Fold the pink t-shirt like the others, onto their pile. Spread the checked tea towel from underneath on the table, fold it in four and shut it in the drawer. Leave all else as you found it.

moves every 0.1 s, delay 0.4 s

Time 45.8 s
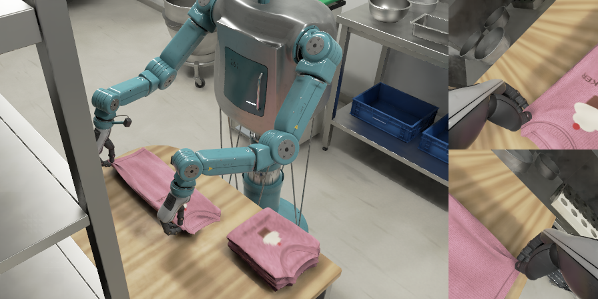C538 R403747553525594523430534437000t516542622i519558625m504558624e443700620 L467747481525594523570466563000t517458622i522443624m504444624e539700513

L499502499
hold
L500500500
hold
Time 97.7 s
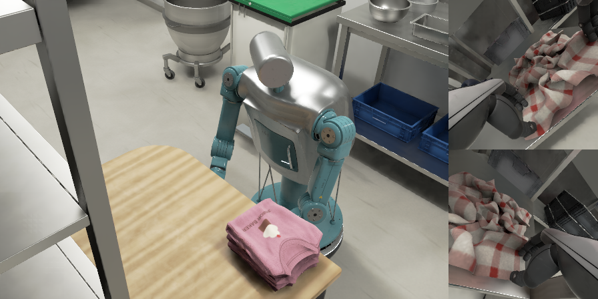C538 R461879560500600500407500462035t515522625i521572626m504572626e499793630 L499879520500600500574500567035t515478624i521428626m504428625e580795545

Li501499500
hold
hold
Li500499500
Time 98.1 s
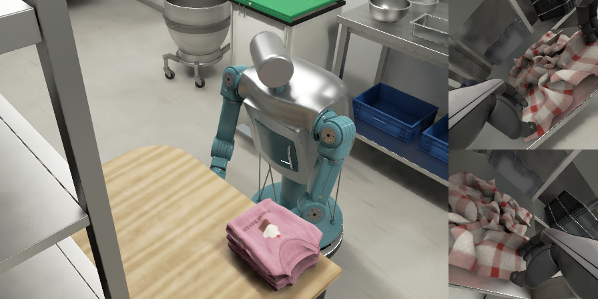C538 R461879559500600500407500462035t515522625i521571626m504571625e499793630 L499879520500600500574500567035t515479624i521429626m504428625e579794545

Rt500501500i500499500m500499500 Lt500499500i500500499m500501500
R500501500 L501501500i500501500
R500503500 L501502500t500499500
R500504500 L500503500t500497500
R500504501t501501500 L500504500t500493499i499504500m500502500
Li499503499
R500503501t501504500i501498500m500498500 Lt501493499i500504499m500502500
Rt501506499i500497499m500499500 Lt501491498i500506498m500504499
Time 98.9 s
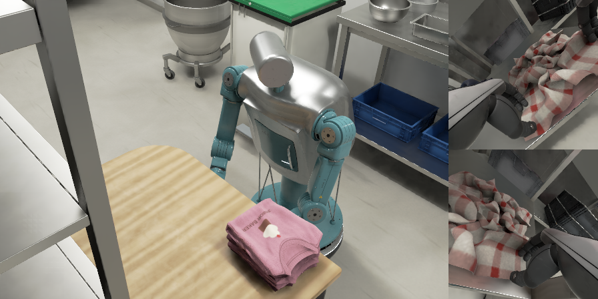C538 R461879559500600500407500462034t515522625i521571626m504571625e499793629 L499879520500600500574500567034t515478624i522429625m504429625e580794545

Rt501512497i500493498m500497499 Lt501491498i500506499
Rt502515496i500491498m500496499 Lt501493499
Rt501514497i500492498m500496499 Lt500496499i500503500m500502500
Rt502517495i500489497m500494499 Lt500493498i500505499m500504500
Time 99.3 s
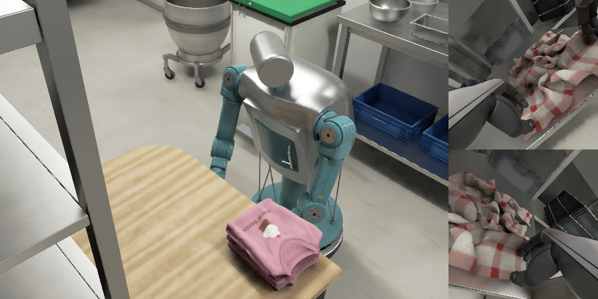C538 R461879559500600500407500462033t515522625i521570625m504570625e499793629 L499879520500600500574500567026t515472624i521432625m504431625e579794545

Rm500495499 Lt500495499m500503500
R501502500t501507498i500495499 L501503501t500497500i500503500
R501502500t499498501i500500501m500498500 L501503501t500502502i500500501
R500503500t499494503i500502502m500500501 Lt500504502i500499501
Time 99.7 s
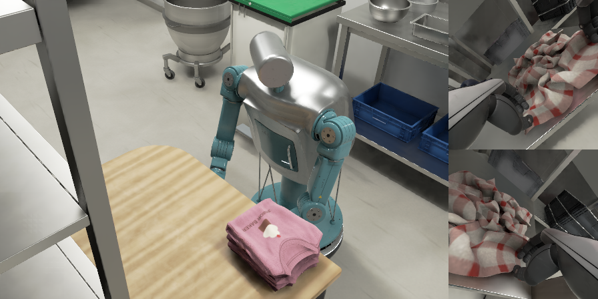C538 R461880559500600500407500462013t516536622i521562623m504566624e499793629 L499880520500600500574501567013t516464622i521437624m504434624e579794545

Rt499493503i500502502 L501504501i500498501m500500501
R501503501500500500500t499493503i500504502m500501502 Lt499504501
Lt499505501
R501504501t499494502i500505502 L502504501
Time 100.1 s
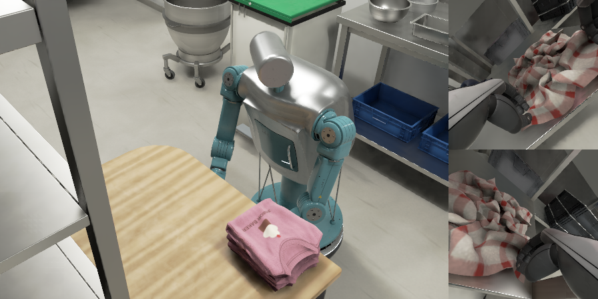C538 R461880559500600500407500462000t517545619i521556622m504561623e499793629 L499880520500600499574501567006t516461622i521440624m504438624e579794546

Rt499492503i500505502m500502502 Lt500505502i500497502m500500501
R501504501t499495502m500503502 Lt500502501i500497501m500499501
Rt500499501i500502501m500501501 L502503500t501496499i500501500m500501500
R501503501t500502500i500499500 L502504500t501489497i500506498m500504499
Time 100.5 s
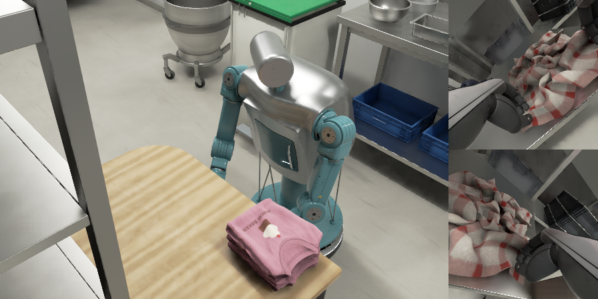C538 R461880559499600500407499462003t516540622i521556623m504560623e499793629 L498880520499600499574501567008t515463623i521440624m504438624e579794546

Rt500503500m500500501 Lt501487496i500508498
Rt501510496i500494498m500497499 Lt502482493i500512496m500506498
Rt502519492i499488495m500493498 Lt503482492i499513495m500506498
Ri499488495
R501503501 Lt502482492i499513495
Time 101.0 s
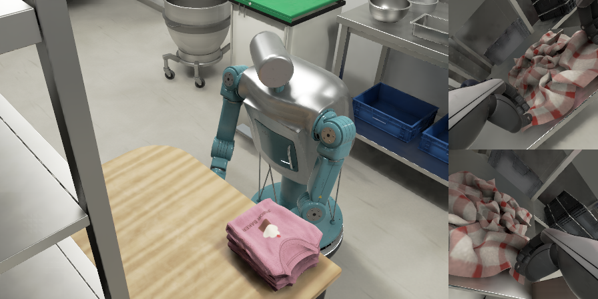C538 R461880559499600500407499462002t516541622i521556624m504560624e499793629 L498880520499600500574501567003t516459622i521442624m504440624e579794546

Rt503514493i500488495m500497499 Lt503481492m500506498
R500500500500500500500t501493504i501502502m500501503 L500500500500500500500i500514495
Rt501494504i501501502m500500503
Rt501496504i500500502m500499503 Lt503480491i499515494m500507497
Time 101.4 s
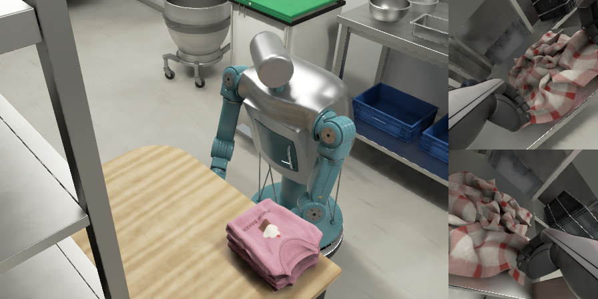C538 R461880559499600500407499462000t514547620i520555623m504555622e499793629 L498880520499600500574501567001t515458622i521442624m504442624e579794546

Rt501501502i500498501m500497501
Rt500502501i500496501m500496501 Li498515494
Rt501504500i500494500m500495500 L500502500
Ri500493499m500494500
Rt501508497i499492497m500497498 Lm501507497
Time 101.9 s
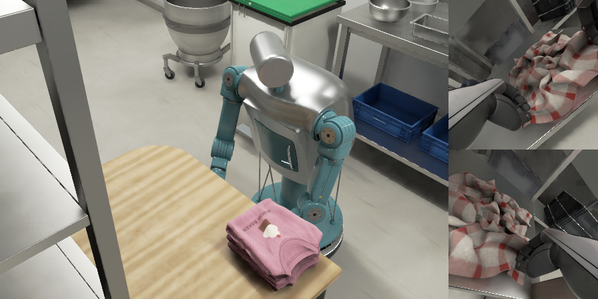C538 R461880559499600500407499462000t515543624i521555625m504554625e499793629 L498879520499600500574501567000t516458622i522442624m504443624e579795546

Rt503521492i498484493m501493496
Rt504531486i497479490m501490494
Rt505532486
R501500501500499500500
